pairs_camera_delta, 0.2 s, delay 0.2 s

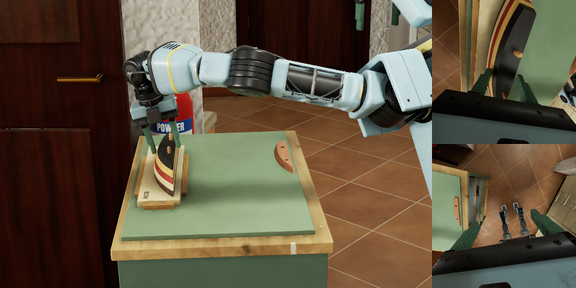R 450 -335 2002, 3 94 35, 90 -18 40, 110. L -128 4 1819, 25 90 35, 97 -24 -8, 53. Base. Camera 737, -3 -94 -35

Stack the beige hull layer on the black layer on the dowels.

L: position x=+7 y=-23 z=-5 rotation rx=-0.3 ry=-0.1 rz=+0.3 | base forward=+0 left=+0 turn_left=+0.0
